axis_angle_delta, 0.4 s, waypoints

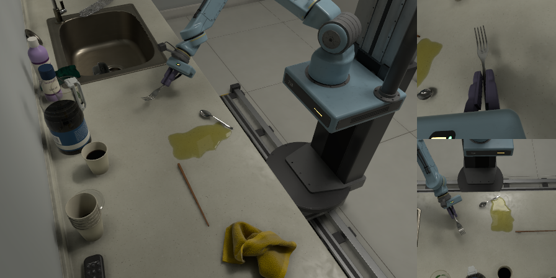R 653 -152 64, 73 39 -56, 46 -89 -2, 8. Camera 923 852 840, -28 -64 -72, -92 40 0

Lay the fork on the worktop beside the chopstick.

position: 0.0 14.5 0.2; rotation: -0.01 0.00 1.00 22.3; gripper: 0.8
